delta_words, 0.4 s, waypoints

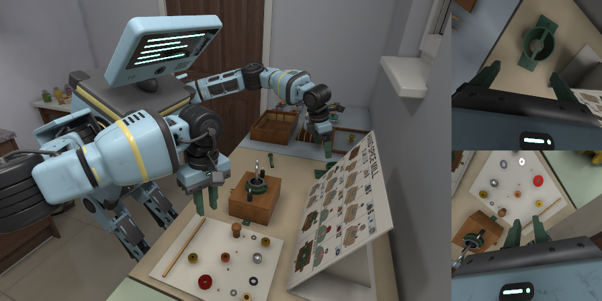R -55 395 456, 0 100 0, -81 0 -59, 25. L 360 457 849, 25 97 1, 1 0 -100, 103. Base. Camera 577, -1 48 88, 100 3 0

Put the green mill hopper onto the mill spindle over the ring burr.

R right 0 L right 52 down 19 near 26 tipaway 0 B500500500
